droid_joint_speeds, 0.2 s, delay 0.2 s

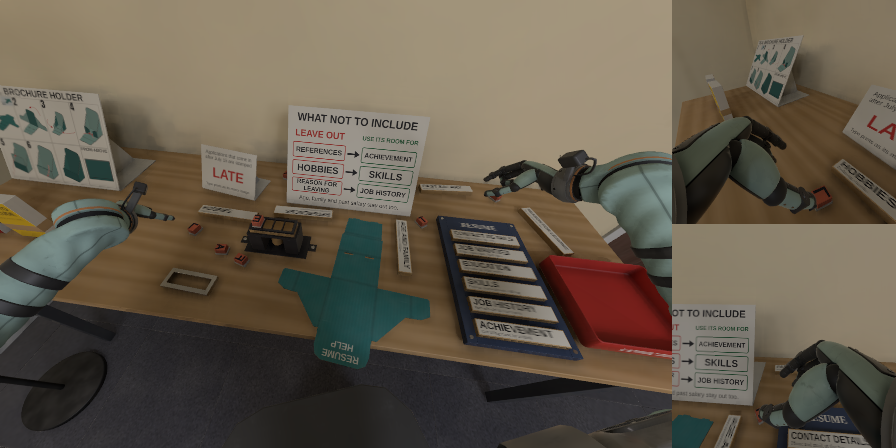R joints 0 65 32 117 92 -76 86, 469 -431 1038, 40 58 -71, 82 -57 -1, 27, tips 13 12 104, 13 66 106, 5 37 62. L joints 39 58 -25 104 48 -85 136, 615 332 929, 54 -34 -77, -54 -84 0, 42, tips 13 -1 105, 13 -75 106, 5 -36 62. Torso joints 223. Base. Camera 153 -17 1344, 64 -15 -75, -19 -98 3

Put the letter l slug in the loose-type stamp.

[0.00, 0.00, 0.01, 0.00, 0.00, 0.00, 0.00, 0.66, 0.000, 0.000, 0.000, 0.000, 0.000, 0.000, 0.000, 0.000, 0.000, -0.01, -0.20, -0.16, -0.29, -0.34, 0.29, -0.01, 0.65, 0.000, 0.004, 0.000, 0.000, 0.003, 0.001, 0.000, 0.000, 0.000, -0.002, 0.000, 0.000, 0.00]
